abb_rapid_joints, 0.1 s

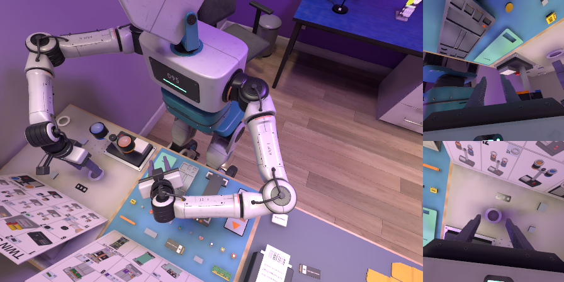R joints 101 32 -108 86 -79 79 34, 515 -167 61, -1 0 -100, 32 -95 0, 73. L joints 76 46 -85 100 -46 73 -82, 344 50 102, -47 -67 -58, 82 -57 0, 41. Torso joints 303. Base. Camera 495 387 826, -41 -27 -87, -58 81 2
T_ROB_R: MoveAbsJ [101.1,31.8,-107.7,86.4,-79.5,79.1,33.5], vmax, fine, tool0;
T_ROB_R: g_MoveTo 73.3;
T_ROB_L: MoveAbsJ [76.2,46.5,-85.4,100.4,-46.4,72.6,-81.6], vmax, fine, tool0;
T_ROB_L: g_MoveTo 40.8;
Set_torso [302.8];
Set_base [0.0,0.0,0.0];

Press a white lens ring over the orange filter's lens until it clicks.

T_ROB_R: MoveAbsJ [98.7,31.7,-108.6,86.5,-81.5,76.5,34.0], vmax, fine, tool0;
T_ROB_L: MoveAbsJ [67.2,52.3,-83.2,107.0,-42.5,55.3,-81.0], vmax, fine, tool0;
T_ROB_L: g_MoveTo 38.8;
